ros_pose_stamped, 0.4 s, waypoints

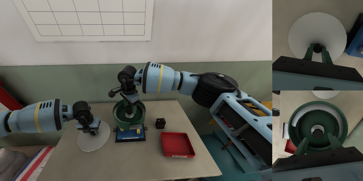R 475 16 232, 1 -1 -100, 81 59 0, 68. L 421 246 78, 0 0 -100, 1 -100 0, 27. Base. Camera 118 -3 624, 80 -4 -60, -4 -100 0
right_pose: {position: {x: 0.4754, y: 0.0157, z: 0.2318}, orientation: {x: 0.452, y: 0.892, z: -0.002, w: 0.005}}
right_gripper: {position: 0.0678}
left_pose: {position: {x: 0.4210, y: 0.2459, z: 0.0777}, orientation: {x: 1.000, y: 0.003, z: 0.001, w: 0.000}}
left_gripper: {position: 0.0267}
base: {forward: 0.0000, left: 0.0000, turn_left: 0.000}

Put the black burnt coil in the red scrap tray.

right_pose: {position: {x: 0.4830, y: -0.0866, z: 0.2563}, orientation: {x: 0.289, y: 0.957, z: -0.001, w: 0.003}}
right_gripper: {position: 0.0753}
left_pose: {position: {x: 0.4231, y: 0.2384, z: 0.2031}, orientation: {x: 1.000, y: 0.002, z: 0.000, w: -0.001}}
left_gripper: {position: 0.0000}
base: {forward: -0.0001, left: 0.0001, turn_left: 0.000}
